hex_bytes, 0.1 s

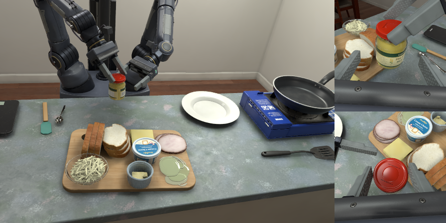R -117 523 968, 62 71 -34, -49 0 -87, 61. L -85 562 1006, -59 31 -74, -78 0 63, 100. Camera 744, 7 56 83, 99 -13 0

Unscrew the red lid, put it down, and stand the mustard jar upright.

7FD8057FD8008008008988028058B580080080037D
